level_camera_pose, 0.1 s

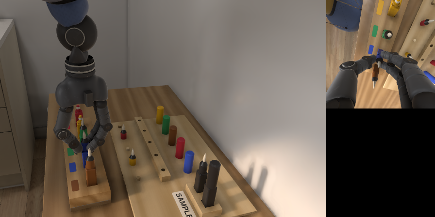R -158 406 559, 0 100 0, 85 0 53, 7, tips 0 -22 179, 15 9 177, -15 5 176. Camera 517, 3 47 88, 100 -6 0
R460601390500600500585500553007t500500500i500500500m500500500

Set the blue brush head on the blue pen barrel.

R460601390500600500585500553012t500496500i500502500m500503500
